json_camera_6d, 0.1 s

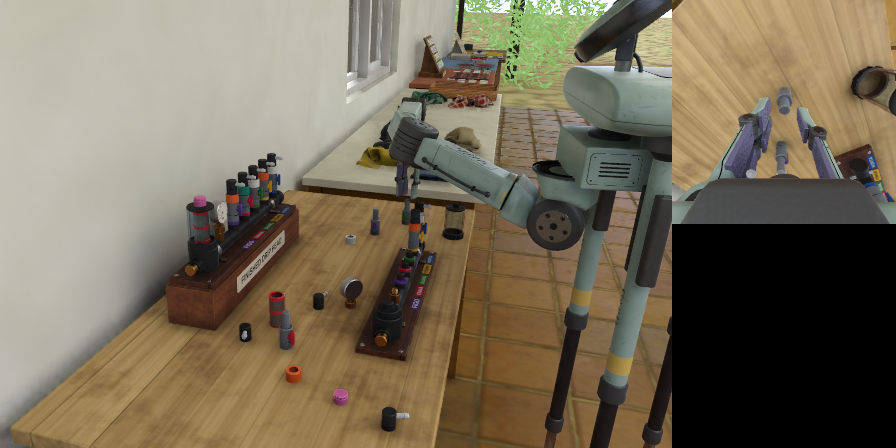R 218 -100 1784, -2 93 37, 69 28 -67, 34. Base. Camera 1459, 2 -93 -36
{"arm": {"position": [0.218, -0.100, 1.784], "rotation": [0.722, -0.240, 0.649, 0.692, 0.278, -0.667], "gripper": 0.034}, "base": [0.000, 0.000, 0.000]}

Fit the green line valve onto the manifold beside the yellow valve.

{"arm": {"position": [0.217, -0.075, 1.794], "rotation": [0.711, -0.244, 0.660, 0.703, 0.273, -0.656], "gripper": 0.034}, "base": [0.000, 0.000, 0.000]}
